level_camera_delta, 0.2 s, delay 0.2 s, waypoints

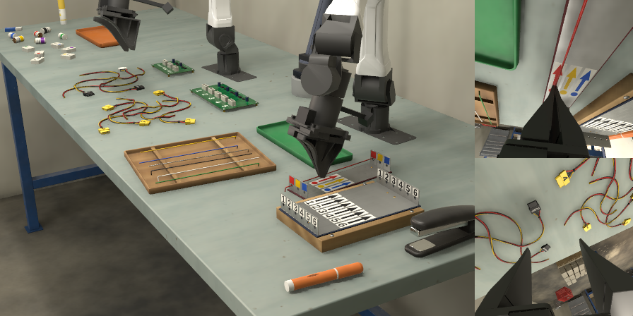R -300 464 1903, -16 93 -33, 36 -26 -90, 75. L 143 565 1274, -30 93 -20, 55 0 -84, 1. Camera 1406, -1 38 92, 100 3 0

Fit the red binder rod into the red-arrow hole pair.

R500500500 L500500500499500501499
